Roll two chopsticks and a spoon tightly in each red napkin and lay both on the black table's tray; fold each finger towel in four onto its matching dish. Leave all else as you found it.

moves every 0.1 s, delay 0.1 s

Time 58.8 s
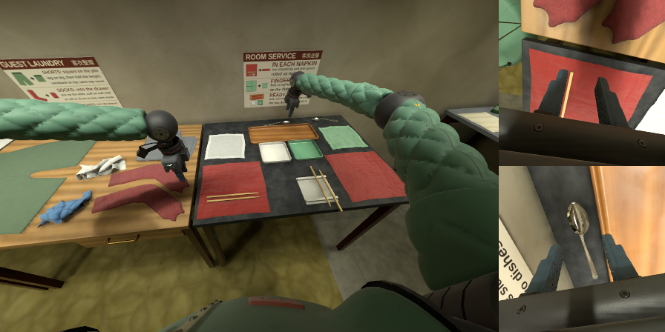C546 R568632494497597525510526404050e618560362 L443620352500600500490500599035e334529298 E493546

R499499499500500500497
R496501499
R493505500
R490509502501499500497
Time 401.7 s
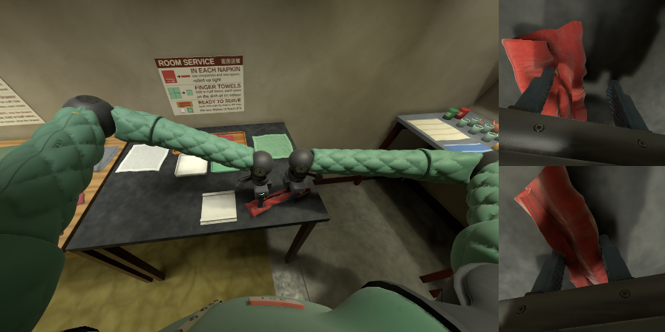C546 R551657354500600501511501401041e669579319 L515655349500600499489501599066e396558351 E493546

hold
hold
hold
hold
hold
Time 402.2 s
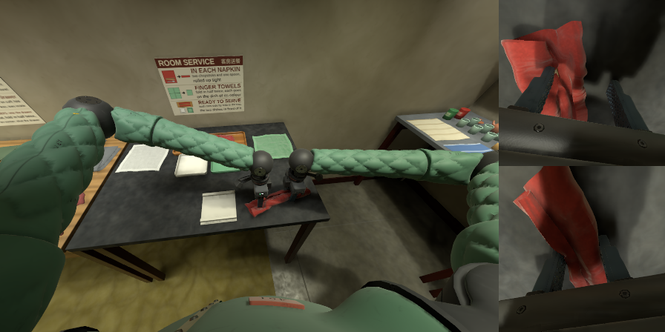C546 R551657354500600500511500401040e670579319 L515655349500600498489502599066e396558351 E493546

hold
hold
R499498500
hold
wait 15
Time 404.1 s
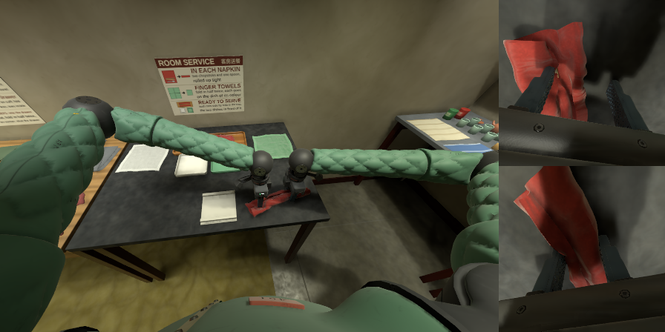C546 R551657355500600500511500401040e669579319 L515655349500600498489502599066e396558351 E493546

hold
hold
hold
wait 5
L499503499
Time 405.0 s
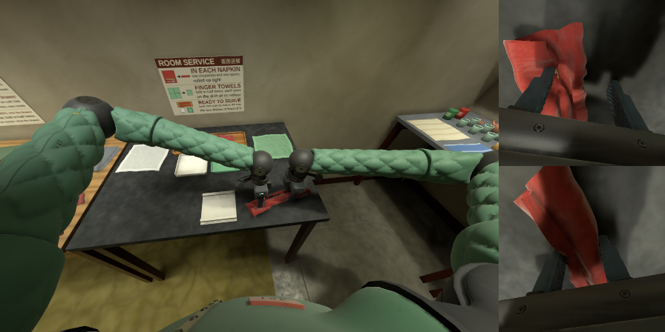C546 R551657355500600500511500401040e670579319 L515655349500600498489502599066e396558351 E493546

L499501499
L499497499503499501500e505496502
L499493499503498501503
L500488499503498500503
